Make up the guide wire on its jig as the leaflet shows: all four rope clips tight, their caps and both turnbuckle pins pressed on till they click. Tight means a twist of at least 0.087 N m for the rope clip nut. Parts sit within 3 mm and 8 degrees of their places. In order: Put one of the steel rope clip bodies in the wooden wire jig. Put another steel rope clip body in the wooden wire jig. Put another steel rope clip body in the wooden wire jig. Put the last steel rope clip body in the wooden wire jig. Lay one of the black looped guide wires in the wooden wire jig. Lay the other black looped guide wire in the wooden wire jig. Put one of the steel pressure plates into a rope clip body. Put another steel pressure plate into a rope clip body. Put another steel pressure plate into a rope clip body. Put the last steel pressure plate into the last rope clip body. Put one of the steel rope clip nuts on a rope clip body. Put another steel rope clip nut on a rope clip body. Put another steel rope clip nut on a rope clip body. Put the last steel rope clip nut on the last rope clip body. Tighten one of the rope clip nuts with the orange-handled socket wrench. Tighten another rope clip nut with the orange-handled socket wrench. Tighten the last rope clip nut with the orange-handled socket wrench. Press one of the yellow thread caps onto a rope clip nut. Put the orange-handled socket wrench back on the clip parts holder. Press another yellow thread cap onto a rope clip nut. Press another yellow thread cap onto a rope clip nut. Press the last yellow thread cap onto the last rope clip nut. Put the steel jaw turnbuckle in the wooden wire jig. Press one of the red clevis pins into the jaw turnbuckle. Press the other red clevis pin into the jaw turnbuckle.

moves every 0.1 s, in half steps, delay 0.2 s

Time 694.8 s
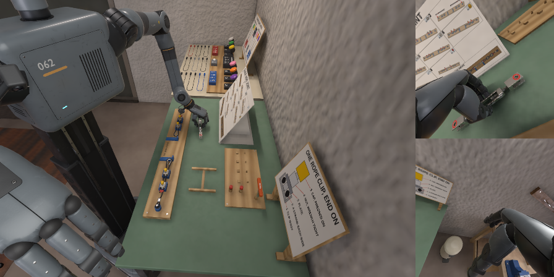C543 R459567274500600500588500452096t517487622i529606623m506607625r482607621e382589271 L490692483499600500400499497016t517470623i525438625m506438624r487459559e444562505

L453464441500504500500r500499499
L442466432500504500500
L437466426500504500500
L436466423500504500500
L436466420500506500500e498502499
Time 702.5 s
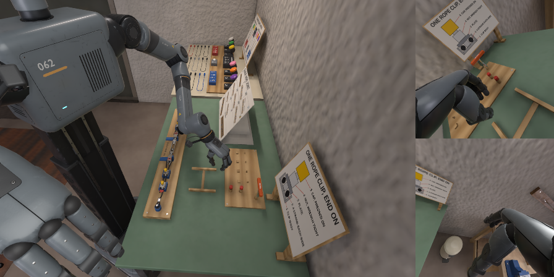C543 R458566273500600500588500452096t517487622i529606623m506607625r482607621e382589271 L518677390500600499411500545027t517475623i525431624m506432624r487460567e470594478

L567500451500512500500
L555502462500510500500
L538506473500506500500
L525508481500504500500
L513506492
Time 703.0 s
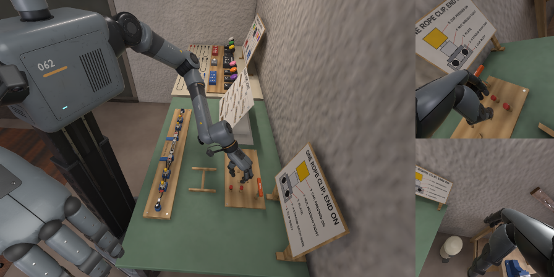C543 R458567273500600500588500452096t517487622i529606623m506607625r482607621e382589271 L536678376500600500417500555027t517475623i525431624m506432624r487460567e480595464

L504500498
hold
hold
hold
hold
L498508496
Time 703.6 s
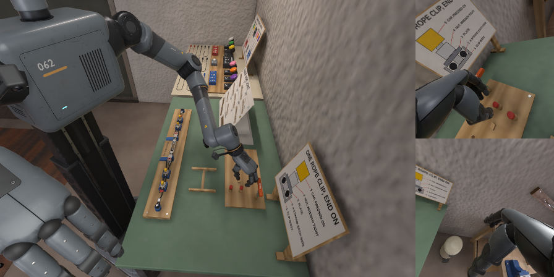C543 R458566273500600500588500452096t517487622i529606623m506607625r482607621e382589271 L539679374500600500417500556027t517475623i525431624m506432624r487460567e481596463

L496518492
L494520491
L496520492
L498522496
L498522499
